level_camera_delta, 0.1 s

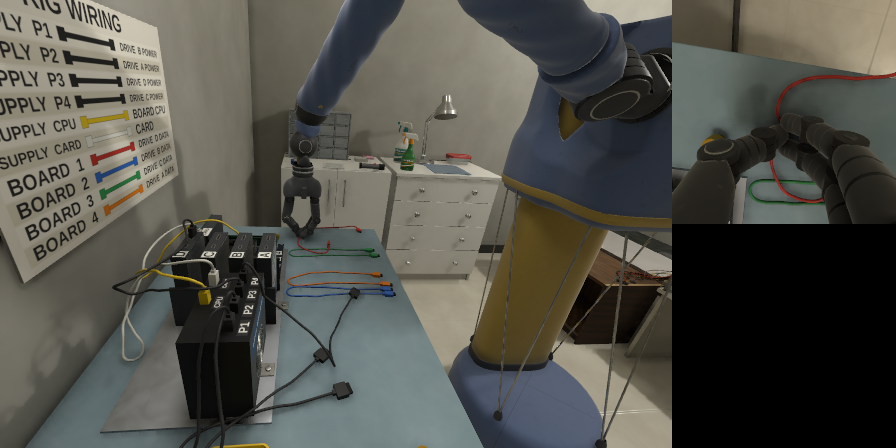R -78 406 841, 0 100 0, 98 0 19, 0, tips 0 -7 177, 15 6 178, -15 4 178. Base. Camera 1231, 3 41 91, 100 -7 0

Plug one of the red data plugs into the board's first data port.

R503502497500500500501t500514493i500489495m500490495 B500500500
